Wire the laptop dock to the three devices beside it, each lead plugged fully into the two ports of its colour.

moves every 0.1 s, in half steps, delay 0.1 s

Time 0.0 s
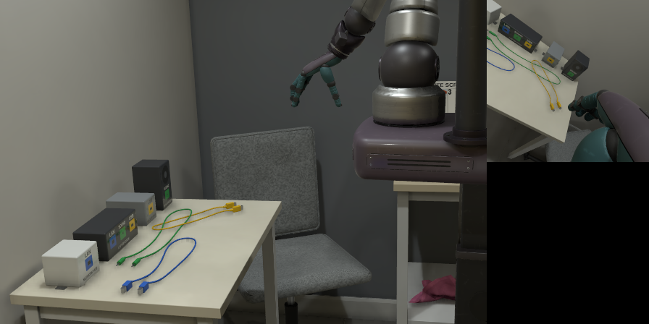C514 R543566663500600500406500534096t515488623i521606624m504606625r487607622l472604602e593455596

hold
B503498500
B512491500
R498500500 B523482500
B533474501
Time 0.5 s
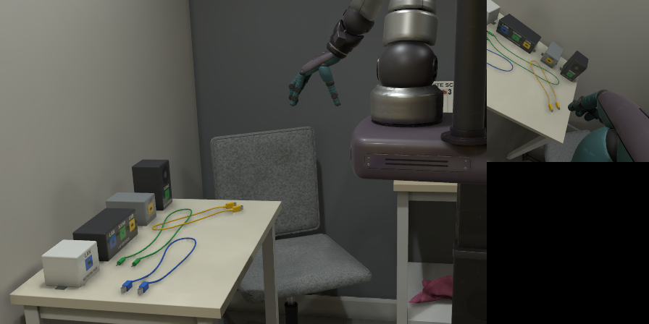C514 R541566667500600501406500535096t515488623i521606624m504606625r487607622l472604602e589455601

B541468501
R499502504 B546465501
B548464500
B546465500
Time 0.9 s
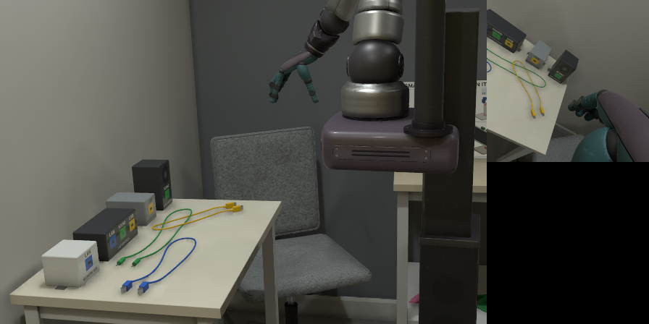C514 R527566689500600500406500534096t515488623i521606624m504606625r487607622l472604602e576455622

B541469501
B533474501
B524481500
B513490500
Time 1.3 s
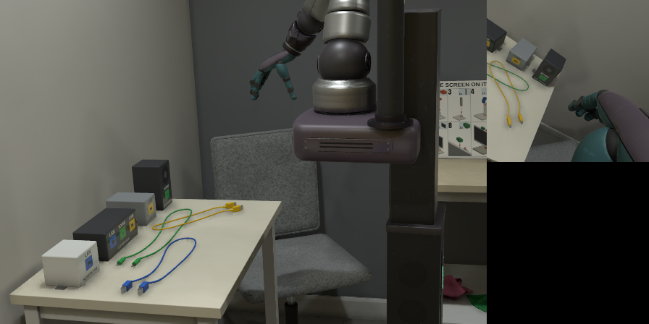C514 R516567704500600500406500534096t515488623i521606624m504606625r487607622l472604602e567455636

hold
hold
hold
hold
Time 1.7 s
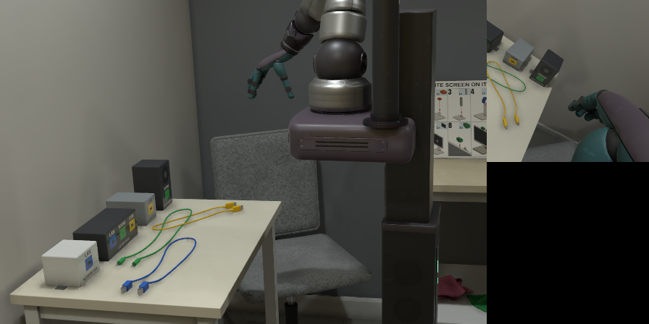C514 R516566705500600500406500534096t515488623i521606624m504606625r487607622l472604602e565455639

hold
hold
hold
hold
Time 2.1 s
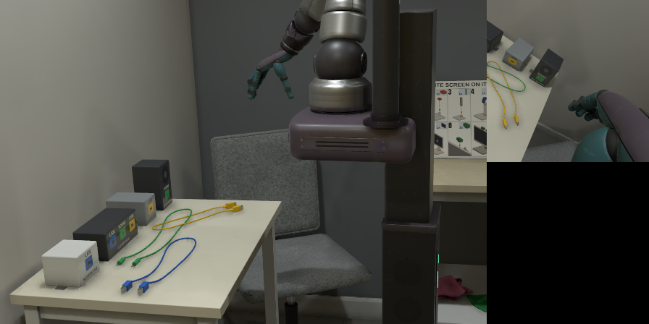C514 R515566706500600500406500534096t515488623i521606624m504606625r487607622l472604602e565455639

Rm500499500
Ri498500500m500488501r500494501l500499500
Ri496500500m500457488r500467498l502482507
Ri495500500m502442464r502438474l505451500
Rm502456455r502445453l507438474
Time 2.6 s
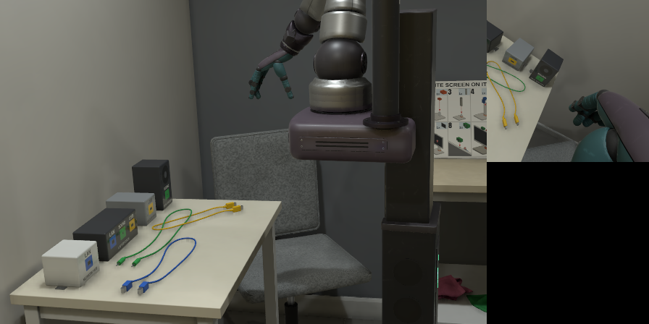C514 R515566706500600500406500534088t515488623i518605624m504576620r487584622l473593607e565455639

Ri498500500m502480465r503469452l505456455
Rr501493472l503484459
Rm500498493r500499491l500499480
Rm500500496r500500498
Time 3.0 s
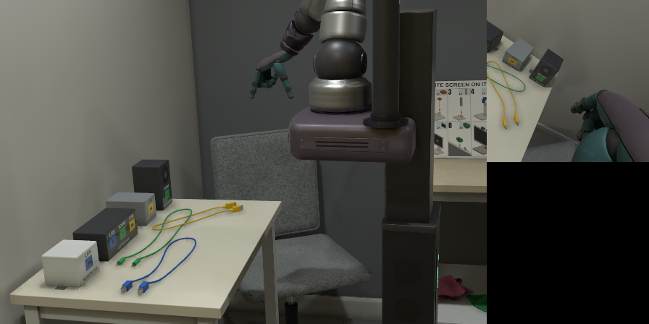C514 R515566706500600500406500534072t515488623i516605624m506543577r490539570l478538562e565455639

R495494495500498500500t500510501i500490501r500501496l500501497
R486482485500492500500t500512501i500489501
R470462472500480502500t500513501i500487500
R455440460500468502500t500510497i499487490l501500500
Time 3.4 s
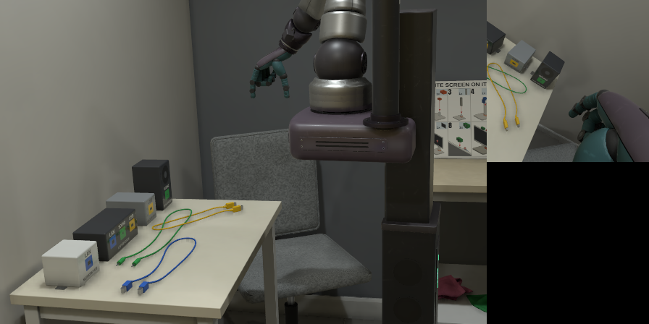C514 R513564704500600500404500529054t515499624i516593625m506544575r490540566l478539559e564454637

R444424450499456504500t500511490i500486484
R441420447499450502500t501513483i501489484
R444428448497446503500i502490491
R447442454497444505500t501511491i502490497
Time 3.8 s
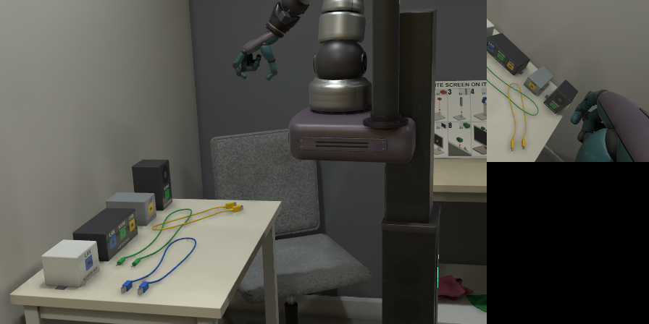C514 R504551696498600500400498504032t516513612i516578609m506544575r490540566l479539559e561452631

R457466461497450505500t500511497i501489500
R473494476499464502500t501510499i500495500
R486512487498478500500t500505500i499500500
Rt500502498i501495497m500500498r500500499l500500499
